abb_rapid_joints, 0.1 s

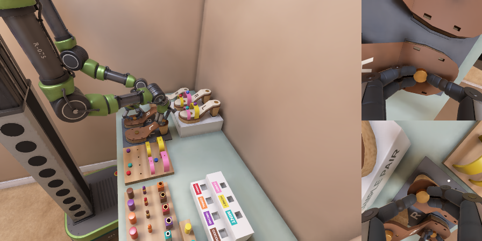R joints -13 -3 85 17 -45 153, 482 -103 894, 0 0 -100, -84 -54 0, 17, tips 0 -18 128, 12 17 130, -12 17 130. L joints -25 3 68 19 -106 29, 349 57 838, 1 0 -100, -100 -8 -1, 17, tips 0 17 128, 12 -18 131, -12 -17 131. Torso joints 834. Base. Camera 188 -795 1539, 39 66 -64, 88 -47 5
T_ROB_R: MoveAbsJ [-13.3,-3.1,85.4,17.2,-45.5,152.6], vmax, fine, tool0;
T_ROB_R: g_MoveTo 17.3;
T_ROB_R: Set_thumb [0.0,-17.5,127.8];
T_ROB_R: Set_index [11.5,17.1,130.4];
T_ROB_R: Set_middle [-11.5,16.7,130.1];
T_ROB_L: MoveAbsJ [-25.1,3.2,68.5,19.3,-106.3,29.3], vmax, fine, tool0;
T_ROB_L: g_MoveTo 17.3;
T_ROB_L: Set_thumb [0.0,16.8,128.2];
T_ROB_L: Set_index [11.5,-18.1,130.7];
T_ROB_L: Set_middle [-11.5,-17.0,130.6];
Set_torso [834.4];
Set_base [0.0,0.0,0.0];

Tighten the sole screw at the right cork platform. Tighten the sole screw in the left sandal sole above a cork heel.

T_ROB_R: MoveAbsJ [-10.6,-1.8,84.3,29.7,-53.0,129.4], vmax, fine, tool0;
T_ROB_R: g_MoveTo 22.4;
T_ROB_R: Set_thumb [0.0,-20.5,127.8];
T_ROB_R: Set_index [11.5,20.1,130.4];
T_ROB_R: Set_middle [-11.5,19.7,130.1];
T_ROB_L: MoveAbsJ [-22.7,1.7,70.3,26.8,-102.0,41.9], vmax, fine, tool0;
T_ROB_L: g_MoveTo 22.3;
T_ROB_L: Set_thumb [0.0,19.8,128.2];
T_ROB_L: Set_index [11.5,-21.1,130.7];
T_ROB_L: Set_middle [-11.5,-20.0,130.6];
Set_base [0.0,-0.1,0.0];
